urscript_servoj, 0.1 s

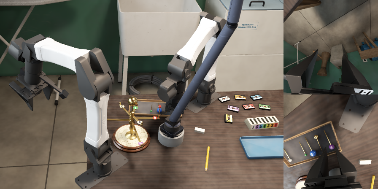R joints 92 -6 130 62 95 -31, 90 -134 42, 9 -11 -99, -84 -55 -1, 26. L joints -11 -2 97 67 88 0, 348 349 163, 31 3 -95, -17 99 -2, 75. Camera -591 815 946, 55 -59 -59, -71 -70 4
servoj([1.6103, -0.0963, 2.2726, 1.0796, 1.6530, -0.5358]) # right
rq_move(168) # right
servoj([-0.1841, -0.0371, 1.6901, 1.1758, 1.5433, -0.0082]) # left
rq_move(0) # left

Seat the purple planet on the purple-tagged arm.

servoj([1.6117, -0.0894, 2.2725, 1.0796, 1.6530, -0.5399]) # right
